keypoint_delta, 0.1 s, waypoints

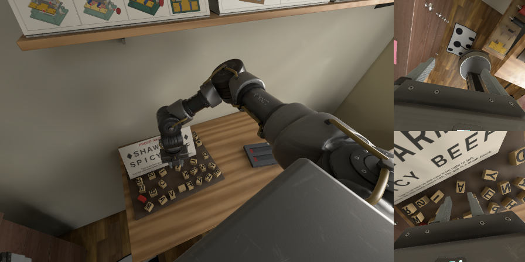R -95 669 411, -2 100 9, 98 0 21, 38. L -483 540 9, 0 100 0, 82 0 57, 110. Base. Head -35 47. Camera 744, 0 73 68, 100 0 0

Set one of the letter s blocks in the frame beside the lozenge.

R440500483498501492493501511 L500500500500500500500501500 B500500500 E502500
